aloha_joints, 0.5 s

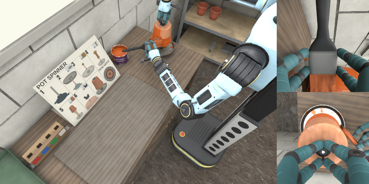R joints 87 8 -81 51 82 -94 -60, 591 -60 234, 0 1 -100, -22 97 1, 0, tips 19 -5 130, 19 8 131, -19 7 130, -19 -7 130. L joints 9 21 -32 88 -118 1 -40, 595 74 118, 86 -50 -11, 8 -7 99, 44, tips 19 30 131, 19 -30 131, -19 -30 130, -19 30 130. Torso joints 800. Base. Camera 83 757 935, 35 -40 -85, -76 -65 -1
[0.160, 0.371, -0.566, 1.538, -2.062, 0.020, -0.702, 0.40, 0.019, 0.030, 0.131, 0.019, -0.030, 0.131, -0.019, -0.030, 0.130, -0.019, 0.030, 0.130, 1.512, 0.137, -1.417, 0.888, 1.436, -1.642, -1.055, 0.00, 0.019, -0.005, 0.130, 0.019, 0.008, 0.131, -0.019, 0.007, 0.130, -0.019, -0.007, 0.130, 0.800, 0.000, 0.000, 0.000]

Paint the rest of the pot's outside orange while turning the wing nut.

[0.155, 0.358, -0.557, 1.533, -2.071, 0.017, -0.708, 0.26, 0.019, 0.007, 0.124, 0.019, 0.007, 0.114, -0.019, 0.006, 0.117, -0.019, -0.006, 0.115, 1.524, 0.126, -1.438, 0.865, 1.458, -1.639, -1.980, 0.00, 0.019, 0.015, 0.118, 0.019, -0.026, 0.107, -0.019, -0.024, 0.108, -0.019, 0.025, 0.108, 0.800, 0.000, 0.000, 0.000]
